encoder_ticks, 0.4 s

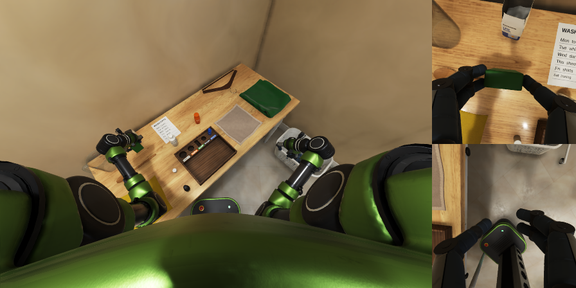R joints 42 -9 122 42 -101 94, 391 -401 231, 16 -13 -98, -61 -79 0, 36, tips 0 -27 145, 12 26 146, -12 26 146. L joints 38 2 100 36 -79 88, 498 480 180, 24 30 -92, 70 -72 -5, 49, tips 0 33 145, 12 -33 146, -12 -33 146. Torso joints 785. Base. Camera 95 -2 970, 44 -2 -90, -4 -100 0
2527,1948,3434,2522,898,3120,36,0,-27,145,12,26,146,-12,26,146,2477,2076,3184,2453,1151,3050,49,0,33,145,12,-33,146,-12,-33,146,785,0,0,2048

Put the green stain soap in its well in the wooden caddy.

2527,1948,3434,2523,898,3120,36,0,-28,145,12,26,146,-12,27,146,2390,2058,3263,2500,1011,2972,34,0,19,142,12,-22,144,-12,-20,144,785,0,0,2048
